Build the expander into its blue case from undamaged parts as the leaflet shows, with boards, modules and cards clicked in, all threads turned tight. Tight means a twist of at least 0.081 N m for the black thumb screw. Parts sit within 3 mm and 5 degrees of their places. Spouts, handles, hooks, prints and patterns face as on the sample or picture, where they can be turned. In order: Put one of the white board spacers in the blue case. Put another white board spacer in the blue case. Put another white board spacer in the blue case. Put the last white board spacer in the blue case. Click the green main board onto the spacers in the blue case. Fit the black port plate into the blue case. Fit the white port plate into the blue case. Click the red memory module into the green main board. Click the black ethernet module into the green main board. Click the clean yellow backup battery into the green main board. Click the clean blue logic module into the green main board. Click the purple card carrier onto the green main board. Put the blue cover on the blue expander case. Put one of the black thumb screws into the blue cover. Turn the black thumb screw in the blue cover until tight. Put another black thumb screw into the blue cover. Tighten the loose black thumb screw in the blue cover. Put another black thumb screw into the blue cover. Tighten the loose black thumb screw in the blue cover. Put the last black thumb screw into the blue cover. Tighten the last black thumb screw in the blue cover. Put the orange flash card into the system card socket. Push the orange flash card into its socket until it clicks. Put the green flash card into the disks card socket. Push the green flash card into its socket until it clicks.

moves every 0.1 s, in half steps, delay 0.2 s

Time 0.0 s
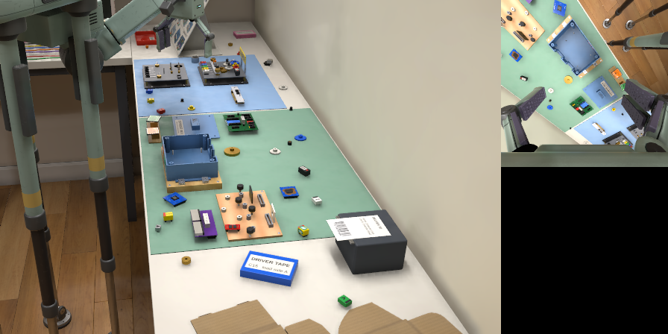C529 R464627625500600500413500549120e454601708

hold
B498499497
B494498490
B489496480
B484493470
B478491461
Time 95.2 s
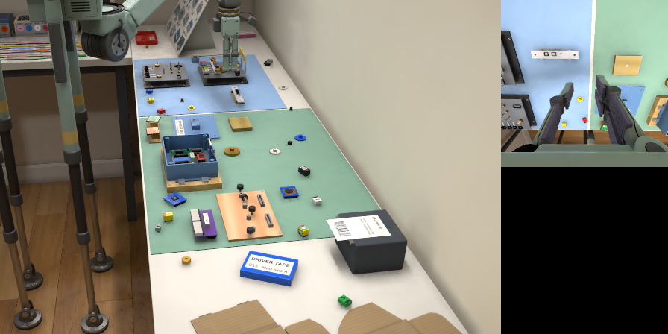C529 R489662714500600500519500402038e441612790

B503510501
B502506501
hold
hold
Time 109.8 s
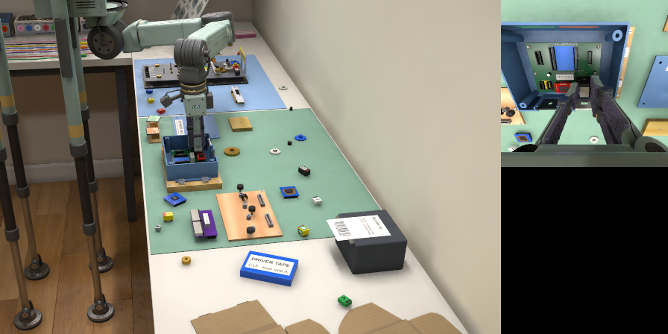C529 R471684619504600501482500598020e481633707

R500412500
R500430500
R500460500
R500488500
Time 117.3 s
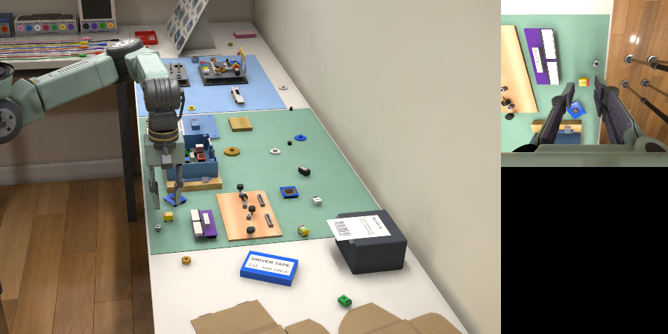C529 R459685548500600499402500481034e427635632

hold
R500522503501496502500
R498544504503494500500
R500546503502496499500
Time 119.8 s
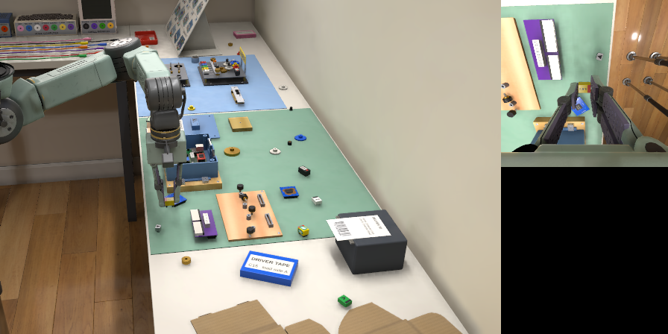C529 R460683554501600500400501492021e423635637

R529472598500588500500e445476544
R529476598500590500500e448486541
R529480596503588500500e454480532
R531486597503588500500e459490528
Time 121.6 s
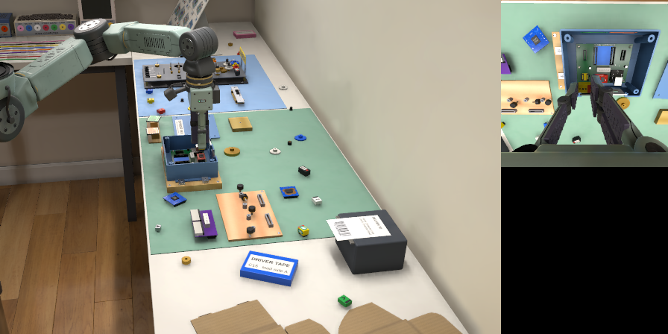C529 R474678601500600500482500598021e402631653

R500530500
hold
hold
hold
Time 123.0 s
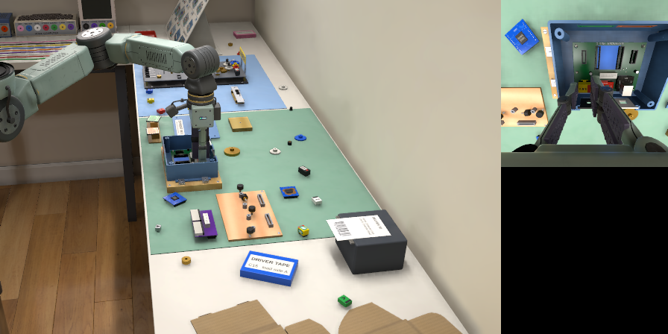C529 R474686601499600500482500598021e402635654

hold
hold
R500522500
R500526500
R500526500
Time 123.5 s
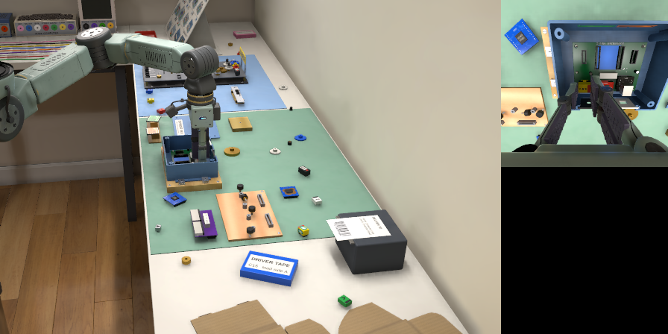C529 R474686601500600500482500598021e402635654

hold
hold
R500512500
R500500500
R500498500
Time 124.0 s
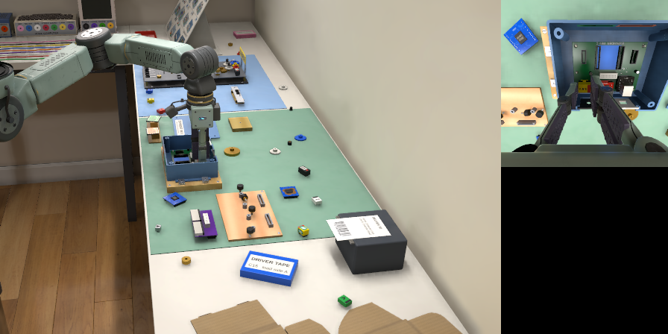C529 R474686601500600500482500598021e402635654

hold
hold
R500498500500500500510
R500498500500500500505
hold
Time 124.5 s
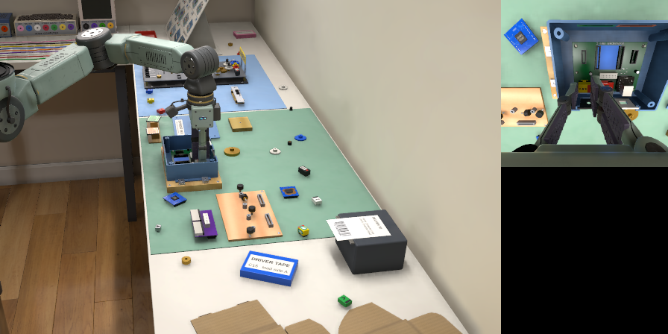C529 R474686601500600500482500598021e402635654

hold
hold
hold
R499480498
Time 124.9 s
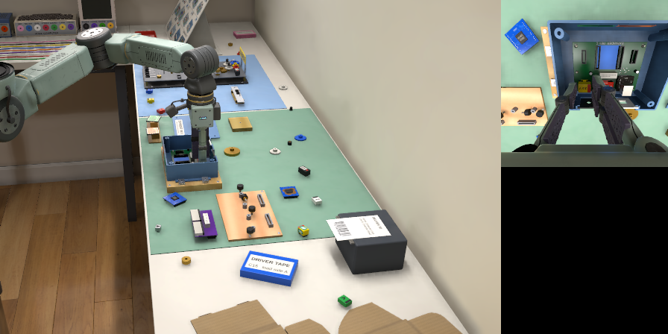C529 R474686601500600500482500598026e402635654

R498462497500496500525
R495462486500472500500
R489474476500446500500
R488488474500426500500
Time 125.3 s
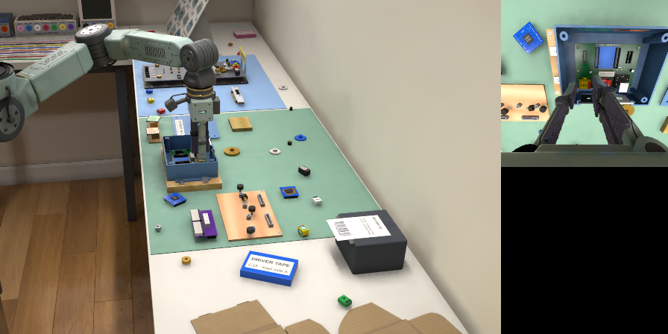C529 R474680600500600500473500596031e402631653

R490494477500410500500
R490498477498406501500
R489498476500404500500
R488498474500406500500
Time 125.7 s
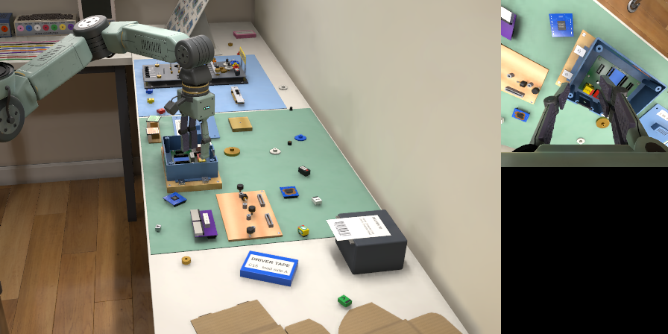C529 R471678594500600500421500561051e402626651

R488500474500404500500
R487502472500402500500e502490493
R487500472499404498500e504496495
R487500472499404498500e506504498
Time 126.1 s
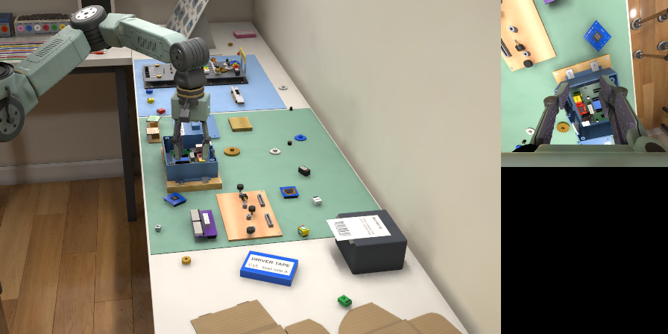C529 R468678588500600500401500484051e402620649

R488498474500406500500e509502496
R490502473498402501500e510498493
R490504473500404500500e511504494
R487506472500404500500e508498494
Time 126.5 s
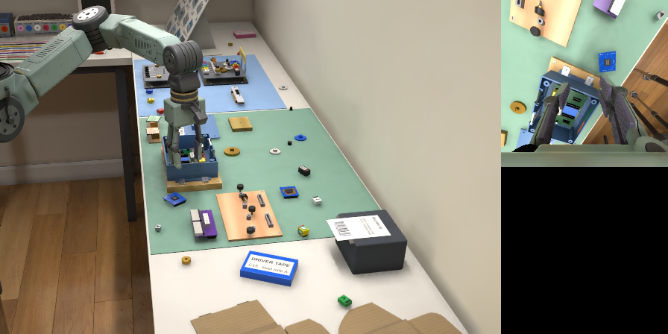C529 R466678582500600500429500429051e404620648

R486508475500404500500e510510497
R488510477500402500500e509504496
R488516474500402500500e514510495
R487522470500404500500e515510494
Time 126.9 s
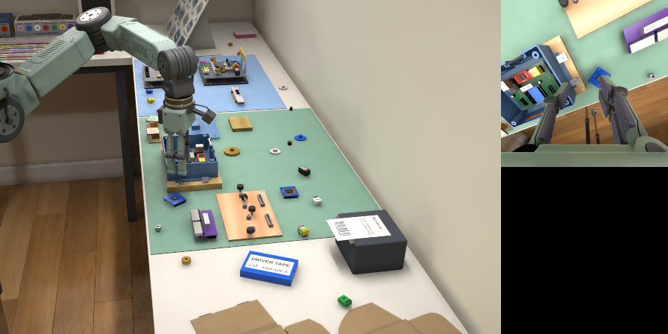C529 R463680577500600500494500400051e406621647

R486530468499408498500e513500490
R488530474499424498500
R491524482500442500500
R497514492498468501500
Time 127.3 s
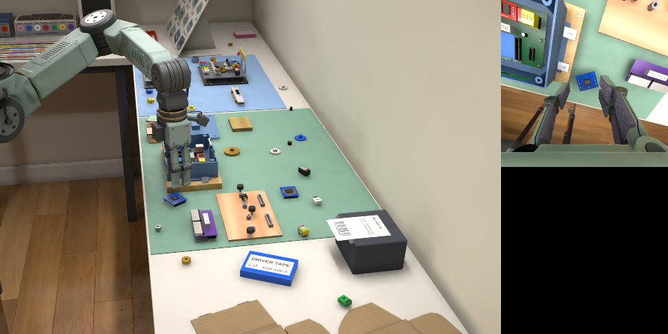C529 R460686570501600500557500418051e409621645

hold
R500500500
hold
hold
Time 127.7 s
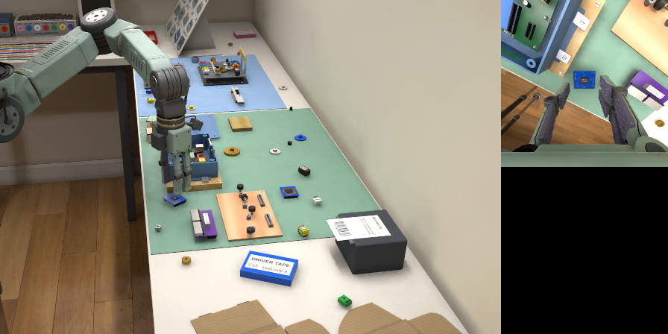C529 R460687569500600500568500427051e409620644

R497524500
R497544500501500502500
R500542500
R500528500
R500516500
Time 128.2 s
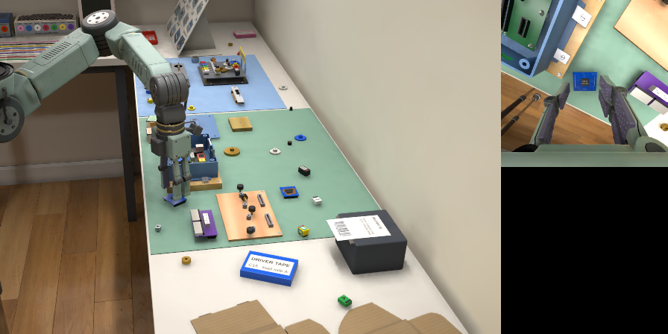C529 R460693569499600500568501427051e411623644

hold
hold
R500498500500500500482
hold
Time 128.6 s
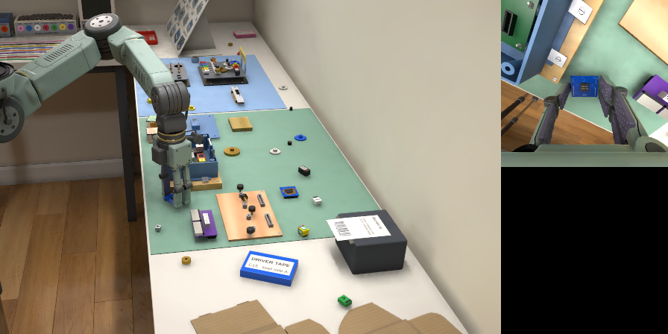C529 R460696569499600500568501426051e411624644

hold
hold
hold
hold
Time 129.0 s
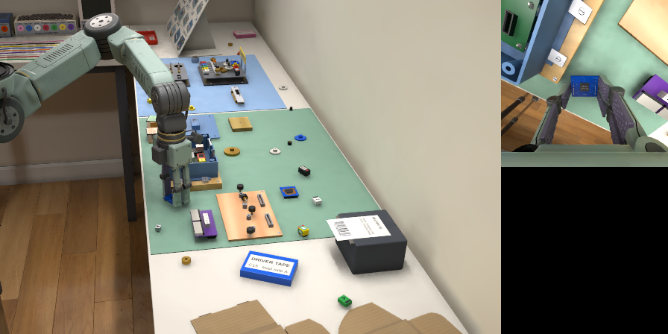C529 R460696569499600500568501426045e411624644

hold
hold
R500480500
R500456503
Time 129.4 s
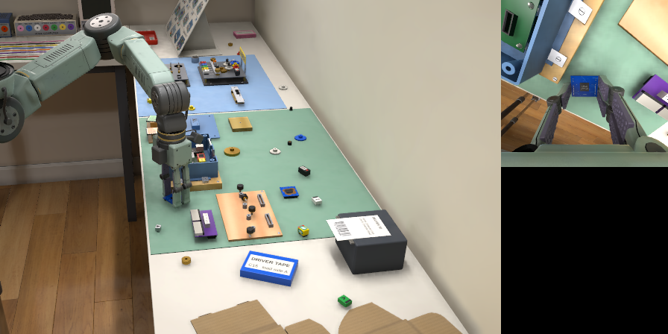C529 R460696569499600500568501426044e411624644

R500432517500506500500e479482508
R500418537500516500500e474506522
R501430574500530500500e457526543
R502454606500544500500e439520549
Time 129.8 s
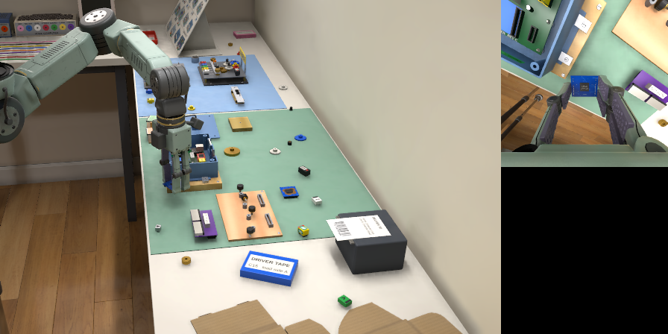C529 R460680575500600500561500421044e407622646

R501476624501550502500e428512547
R502490626501550502500e430518543
R503496603502542499500
R501498577503532500500
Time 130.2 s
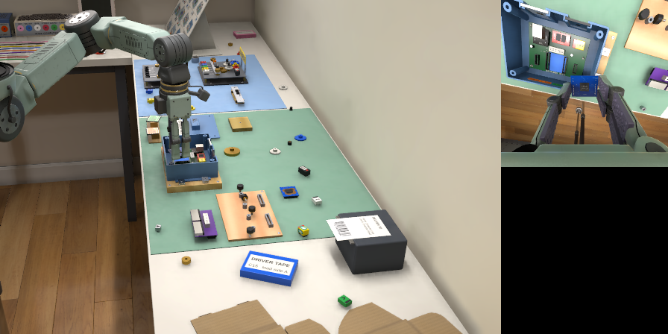C529 R460676598500600499533500406044e393626657

R498500541503518500500
R501500514
hold
hold
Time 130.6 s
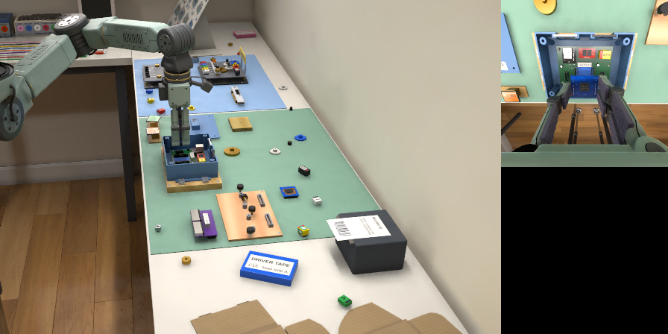C529 R460675609500600500519500402044e387628660

hold
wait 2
R499520498498500501500
R499540498
R502548499
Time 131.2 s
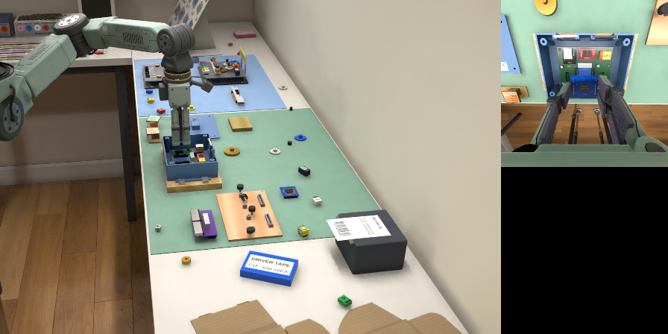C529 R460678608499600500519500402044e388629660

R500546500
R500530500
hold
hold
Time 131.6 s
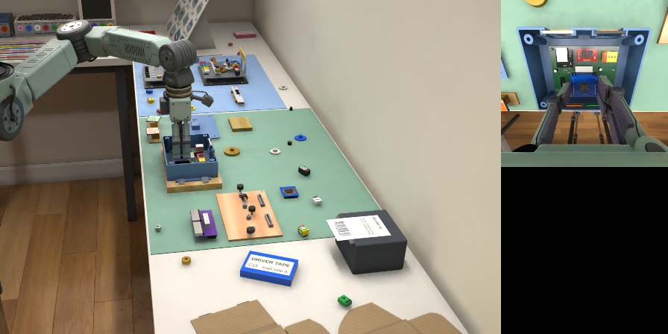C529 R460686608499600500519500402044e388633661

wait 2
R500506500
R500512500
R500510500
hold
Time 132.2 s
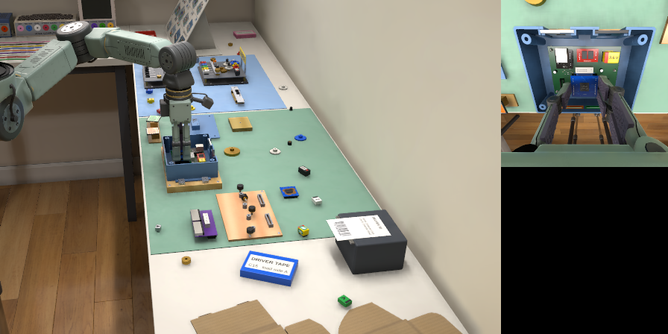C529 R460687608499600500519500402044e388634661

hold
hold
R500510500
R500516500
R500518500
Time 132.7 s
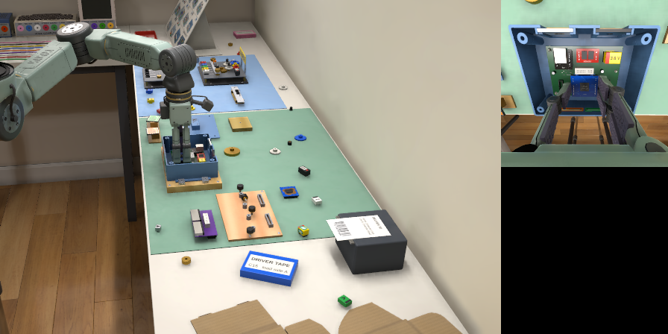C529 R460688608500600500519500402044e388634661

hold
hold
R500522500
R500526500
R500528500
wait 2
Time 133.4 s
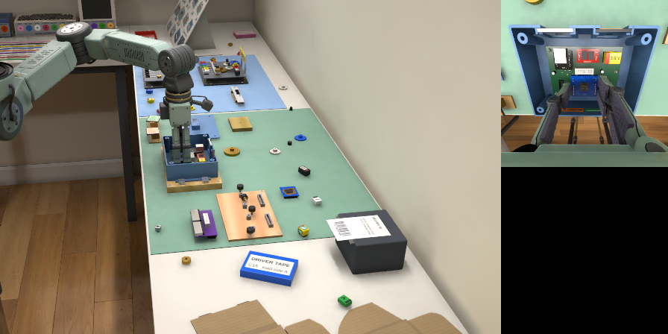C529 R460688608501600500519500402044e388634661

R500512500
R500500500
R500498500
hold
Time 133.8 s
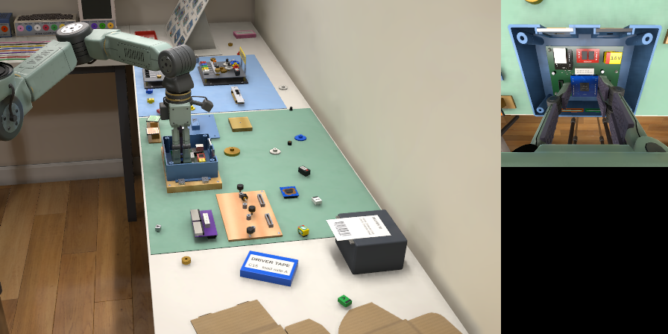C529 R460688608500600500519500402044e388634661

hold
R500498500498500501510
R500498500498500501505
hold
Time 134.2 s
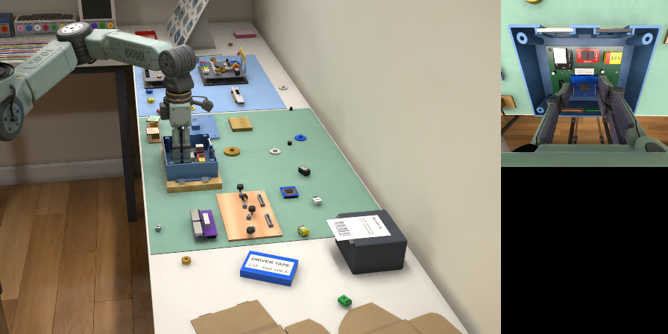C529 R460688608500600500519500402047e388634661

hold
hold
R500500500
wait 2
R500480500
R501462494500500500504
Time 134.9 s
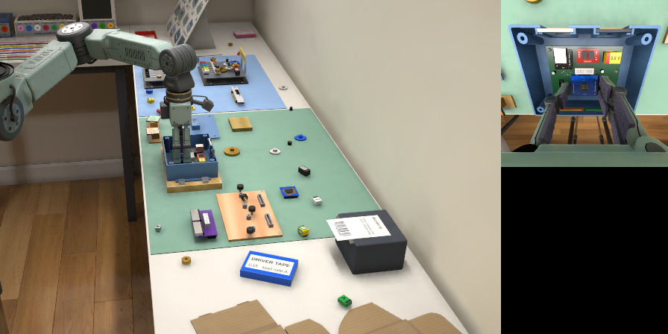C529 R460688608499600500519500402049e388634661

R512454469
R523458438499500506500
R531476409497500510500
R537494390498500511500e598494441
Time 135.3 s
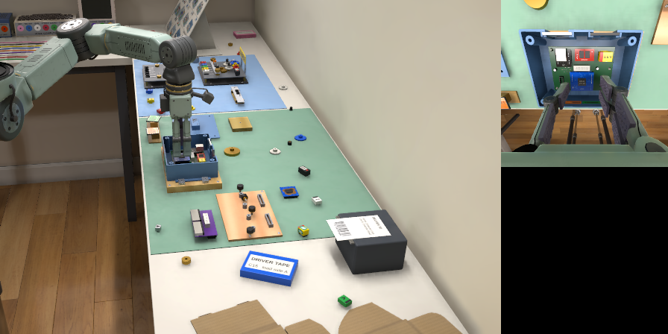C529 R462680604499600499519500402053e394629657

R540502380498500511500
R541506382498500511500
R540510380497500510500
R541514382497500510500
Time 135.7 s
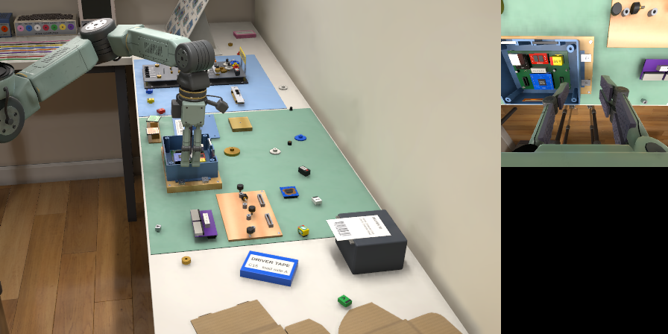C529 R470678580490599498519500402054e416627642

R541516382496500511500
R537516387497500510500
R531514409498500507500
R524510432498500504500
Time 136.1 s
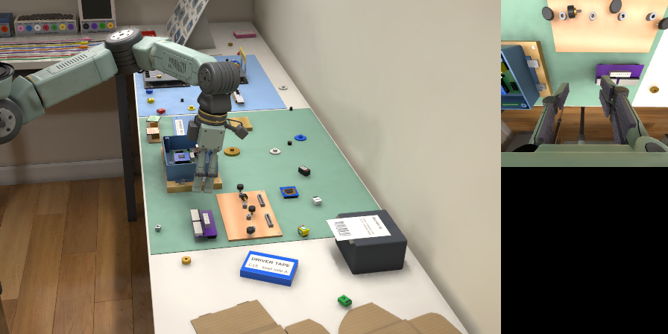C529 R480681551480598497519500402054e433629620

R514506465
hold
hold
R500502503498500501500
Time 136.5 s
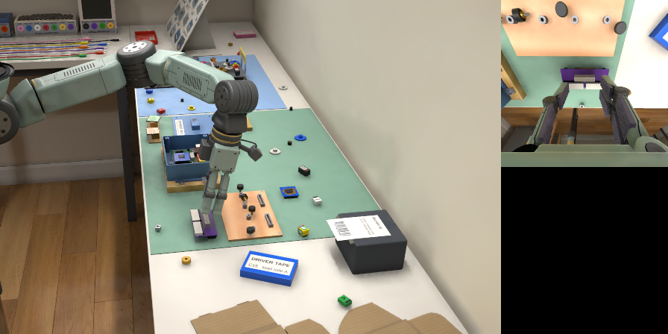C529 R483683541478597496519500402054e438631611

hold
R500500500
hold
hold
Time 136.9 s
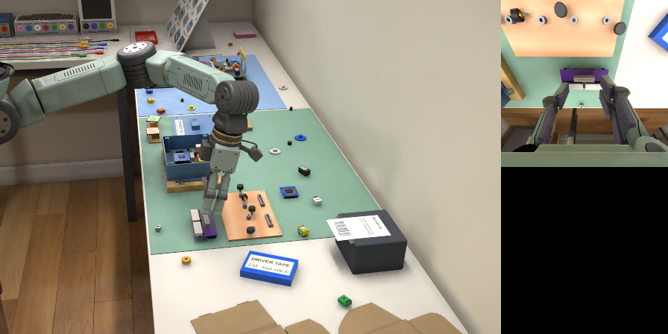C529 R483683541477597496519500402054e438631612

R500520500
R501536502
R500536503
R498526501500498497500
R500522500
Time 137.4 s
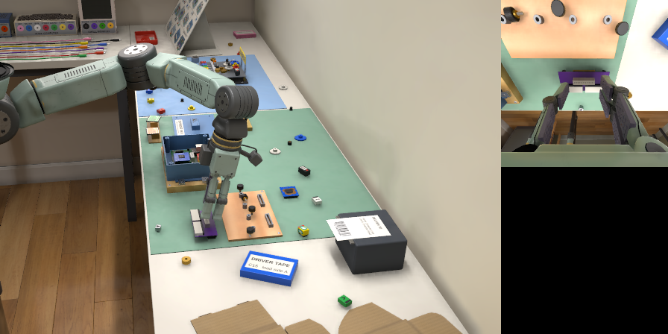C529 R483688541477597496519500402054e438633612

R500520500500500500500
hold
R500504500
R500500500500500500478
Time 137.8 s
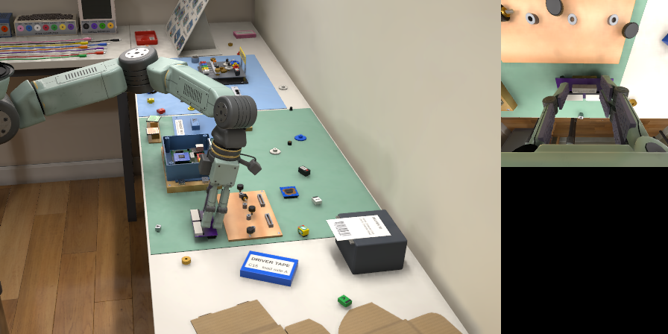C529 R483692541478597496519500402054e438635613

hold
hold
hold
hold
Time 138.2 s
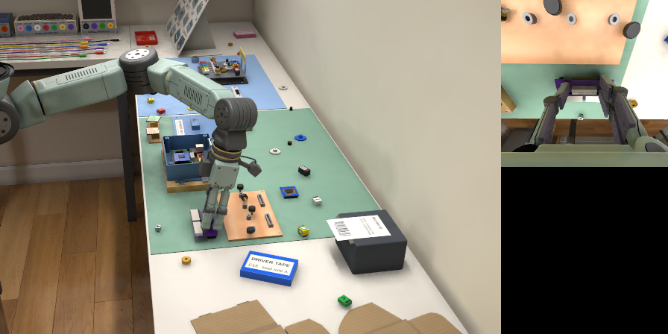C529 R483692541478597496519500402043e438635613

hold
hold
hold
hold
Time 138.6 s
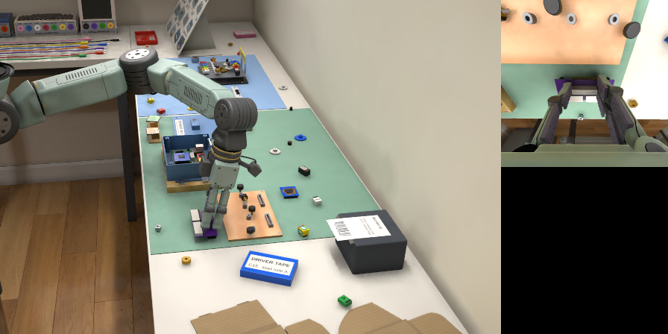C529 R483692541478597496519500402042e438635613

hold
R500480500
R499458506
R490444530
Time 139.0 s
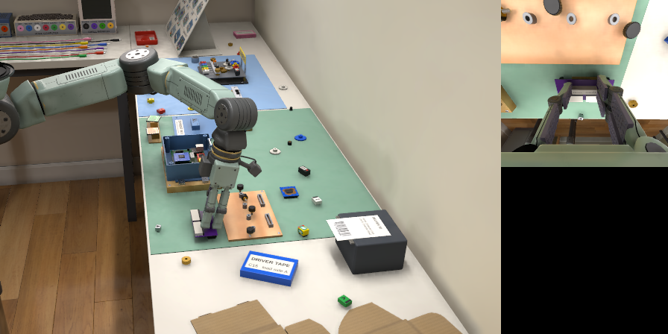C529 R483691541478597496519500402042e438635613

R480442563
R470450590e457482573
R463460608
R464470615
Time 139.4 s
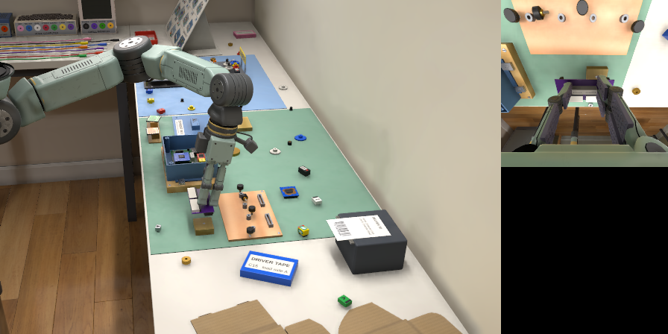C529 R478678557479598495519499402042e431629623

R462474619
R459482618e425484574
R460490623e415474569
R461494622e417480560
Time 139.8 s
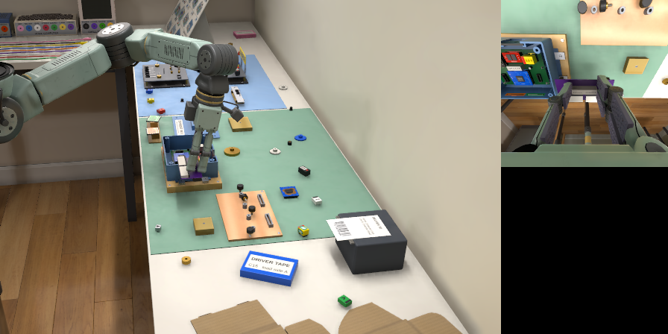C529 R471673579479598495519499402042e416626641

R461496617e421494555
R466496598
R477498570
R489498536
